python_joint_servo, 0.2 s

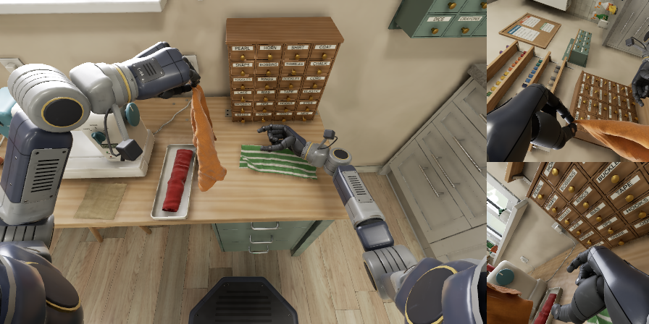R joints 41 29 -53 62 115 -53 -11, 567 -63 372, -9 99 -9, 100 9 -1, 39, tips 15 9 124, 15 84 126, 6 44 75, -10 40 66, -21 39 60. L joints 53 57 -51 122 65 -63 -29, 499 113 623, 70 -16 -69, -27 84 -47, 0, tips 16 -40 123, 17 -54 124, 6 -45 63, -10 -43 56, -22 -42 51. Torso joints 587. Base. Head 0 55. Camera 105 0 904, 57 0 -82, 0 -100 0
right.servo_j([0.712, 0.507, -0.921, 1.076, 2.002, -0.932, -0.193])
right.gripper.move(0.039)
right.move_thumb(0.015, 0.009, 0.124)
right.move_index(0.015, 0.084, 0.126)
right.move_middle(0.006, 0.044, 0.075)
right.move_ring(-0.010, 0.040, 0.066)
right.move_little(-0.021, 0.039, 0.060)
left.servo_j([0.927, 0.988, -0.898, 2.123, 1.129, -1.096, -0.500])
left.gripper.move(0.000)
left.move_thumb(0.016, -0.040, 0.123)
left.move_index(0.017, -0.054, 0.124)
left.move_middle(0.006, -0.045, 0.063)
left.move_ring(-0.010, -0.043, 0.056)
left.move_little(-0.022, -0.042, 0.051)
torso.move(0.587)
base.move(0.000, 0.000, 0.000)
head.move(0.001, 0.961)

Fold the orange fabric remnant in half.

left.servo_j([0.935, 1.032, -0.884, 2.063, 1.289, -1.109, -0.688])
left.move_thumb(0.016, -0.052, 0.118)
left.move_index(0.019, -0.042, 0.119)
left.move_ring(-0.011, -0.042, 0.056)
